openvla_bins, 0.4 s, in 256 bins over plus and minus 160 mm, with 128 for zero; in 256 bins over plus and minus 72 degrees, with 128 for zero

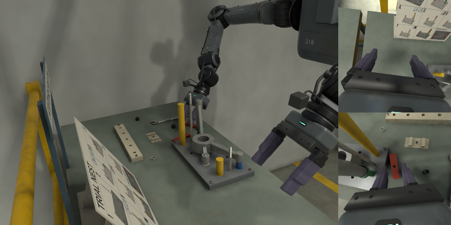R 74 34 1190, -45 89 -8, -65 -27 71, 39. L 207 118 561, -60 79 16, -25 -37 89, 92. Camera 587, -6 -91 -40

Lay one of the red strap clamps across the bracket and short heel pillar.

131 140 132 128 127 128 105 128 128 128 128 128 128 249
